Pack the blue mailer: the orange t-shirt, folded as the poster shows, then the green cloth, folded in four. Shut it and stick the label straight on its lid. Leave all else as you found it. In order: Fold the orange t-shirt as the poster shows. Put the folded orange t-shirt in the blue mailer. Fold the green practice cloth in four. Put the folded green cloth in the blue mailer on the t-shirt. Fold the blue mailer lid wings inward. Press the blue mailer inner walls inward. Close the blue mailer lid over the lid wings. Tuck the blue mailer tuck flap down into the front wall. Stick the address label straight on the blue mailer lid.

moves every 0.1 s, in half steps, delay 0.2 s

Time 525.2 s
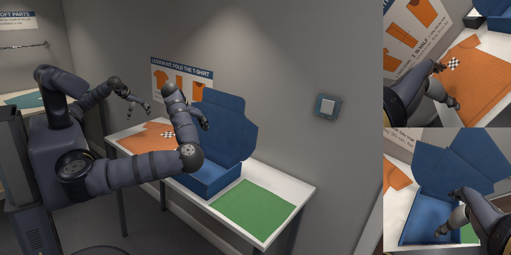C527 R503630502500600500588500548096t515488623i521606624m504606625r487607622l472604602e500612417 L431646572500600500412500452096t515512623i521394624m504394625r488393622l472396602e345641582

hold
B500500497
B500500488
B500500476
R502500496 L503500497 B500500464
B500500453
B500500444
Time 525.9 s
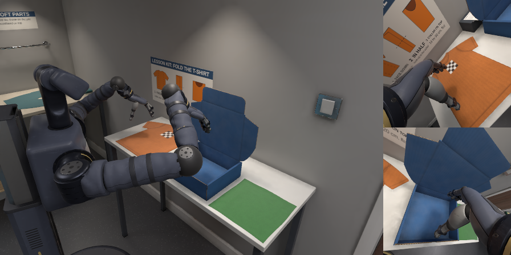C527 R506630494500600500591500542096t515488623i521606624m504606625r487607622l472604602e498612409 L439646569500600500409500458096t515512623i521394624m504394625r488393622l472396602e354641584

R500500497 B500500437
R500500497 L501498499 B500500432
B500500427
B500500425
B500500425
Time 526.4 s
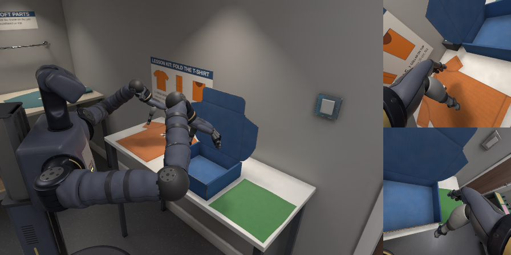C527 R514630460500600500598500518096t515488623i521606624m504606625r487607622l472604602e485612380 L468646549500600500402500482096t515512623i521394624m504394625r488393622l472396602e390641585

L499500499 B500500426
B500500429
B500500435
B500500443
B500500451
